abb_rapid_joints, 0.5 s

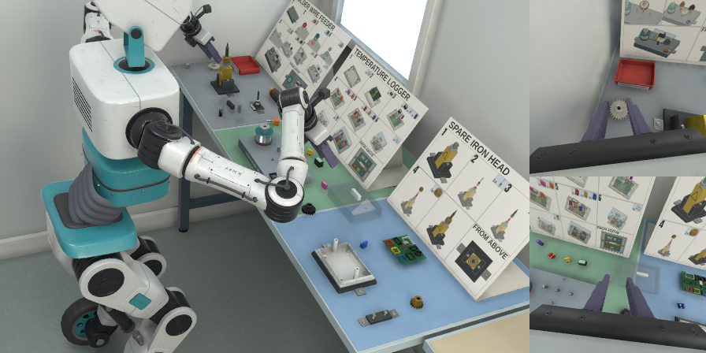R joints 73 49 -61 115 -122 90 54, 552 -217 133, 56 3 -83, 5 -100 0, 39. L joints 77 78 -83 76 -101 47 17, 579 615 48, 59 16 -79, 26 -97 0, 39. Torso joints 277. Base. Camera -410 -1479 1172, 42 70 -58, 88 -46 9
T_ROB_R: MoveAbsJ [73.3,49.5,-60.6,114.9,-121.7,90.3,54.0], vmax, fine, tool0;
T_ROB_R: g_MoveTo 39.1;
T_ROB_L: MoveAbsJ [77.3,78.5,-83.3,76.0,-101.5,47.3,17.2], vmax, fine, tool0;
T_ROB_L: g_MoveTo 38.7;
Set_torso [276.8];
Set_base [0.0,0.0,0.0];

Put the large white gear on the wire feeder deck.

T_ROB_L: MoveAbsJ [75.1,77.4,-84.1,74.8,-101.7,44.3,17.7], vmax, fine, tool0;
T_ROB_L: g_MoveTo 30.7;
